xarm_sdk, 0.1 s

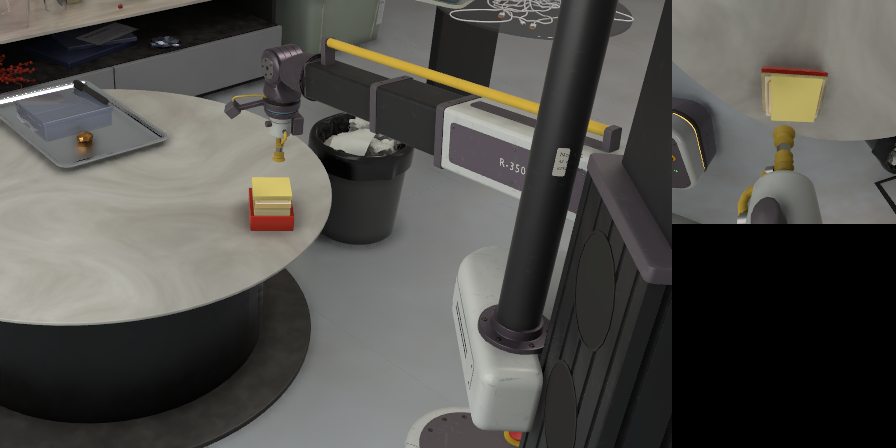R 651 483 138, 0 0 -100, 91 41 1, 40. Camera -885 429 935, 85 -4 -52, 0 -100 7
arm.set_servo_cartesian([651.1, 483.1, 137.6, 179.7, -0.1, 114.1])
arm.set_gripper_position(850)

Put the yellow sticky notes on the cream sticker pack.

arm.set_servo_cartesian([632.2, 468.8, 167.5, 179.8, -0.1, 114.2])
